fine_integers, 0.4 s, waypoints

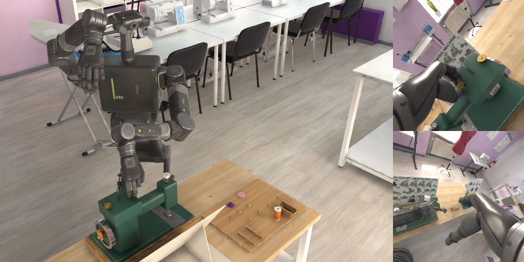R 504 8 667, 0 1 -100, 100 0 0, 96, tips 15 -12 123, 21 106 124, 4 106 125, -13 107 122, -28 104 102. L 639 115 291, 0 0 -100, -91 -41 0, 13, tips 21 -34 123, 24 -63 125, 5 -61 124, -10 -43 56, -22 -42 51. Base. Camera 1805 440 1280, -85 -5 -52, -6 100 -1
50393,760,66687,-22218,-22117,-11,9600,1498,-1206,12306,2111,10565,12424,396,10633,12532,-1253,10668,12163,-2814,10436,10223,63911,11484,29057,-26404,17019,14,1344,2086,-3360,12331,2386,-6276,12505,500,-6133,12432,-1009,-4328,5554,-2184,-4197,5087,0,0,0

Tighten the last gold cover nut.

50434,686,66679,-22265,-22158,-140,9600,1492,-1200,12307,2113,10562,12425,393,10631,12533,-1256,10666,12164,-2816,10434,10224,63866,11536,29030,-25376,18528,25,26,774,-6080,11023,2128,-4794,11954,535,-5003,11914,-1023,-4359,5530,-2143,-4195,5089,57,-32,-2
